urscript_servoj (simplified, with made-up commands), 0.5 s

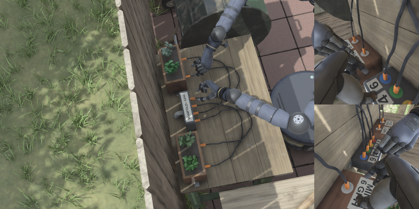R joints 82 36 -94 81 72 -18 -55, 724 -93 99, 83 -1 -56, -1 100 -3, 26, tips 15 19 124, 15 75 126, 6 44 74, -10 40 66, -21 39 59. L joints 84 29 -97 76 80 -19 -73, 734 52 98, 87 -4 -48, 15 97 19, 26, tips 15 -19 124, 15 -76 125, 7 -44 74, -10 -40 66, -21 -39 59. Torso joints 681. Base. Camera 831 846 1894, 6 -40 -91, -97 18 -15
right: servoj([1.4229, 0.6242, -1.6391, 1.4213, 1.2535, -0.3216, -0.9665])
right: rq_move(187)
right: set_thumb([0.015, 0.019, 0.124])
right: set_index([0.015, 0.075, 0.126])
right: set_middle([0.006, 0.044, 0.074])
right: set_ring([-0.010, 0.040, 0.066])
right: set_little([-0.021, 0.039, 0.059])
left: servoj([1.4593, 0.5081, -1.6899, 1.3292, 1.3975, -0.3365, -1.2763])
left: rq_move(186)
left: set_thumb([0.015, -0.019, 0.124])
left: set_index([0.015, -0.076, 0.125])
left: set_middle([0.007, -0.044, 0.074])
left: set_ring([-0.010, -0.040, 0.066])
left: set_little([-0.021, -0.039, 0.059])
set_torso([0.681])
set_base([0.000, 0.000, 0.0000])

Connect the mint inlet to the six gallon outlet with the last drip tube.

right: servoj([1.5304, 0.7242, -1.6169, 1.5757, 1.2803, -0.4287, -0.9165])
right: set_ring([-0.010, 0.040, 0.065])
left: servoj([1.5612, 0.6070, -1.6534, 1.4892, 1.3793, -0.4476, -1.1898])
left: set_thumb([0.014, -0.019, 0.125])
set_torso([0.682])
set_base([0.000, 0.000, 0.0003])
